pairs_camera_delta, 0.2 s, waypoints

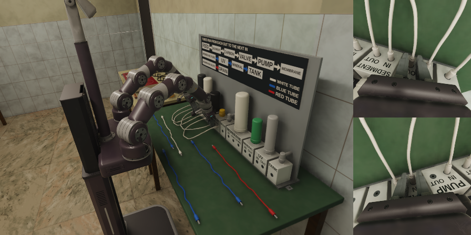R 222 40 1417, 30 70 65, -35 -56 75, 23. L 138 -61 1631, 42 83 36, -32 -23 92, 22. Base. Camera 759, -9 -89 -46

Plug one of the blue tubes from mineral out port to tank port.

R: position x=-3 y=-3 z=-6 rotation rx=+0.1 ry=+2.2 rz=+1.2 | L: position x=-3 y=-5 z=-4 rotation rx=-0.5 ry=-2.0 rz=-0.5 grip=+6 | base forward=+0 left=+0 turn_left=+0.0
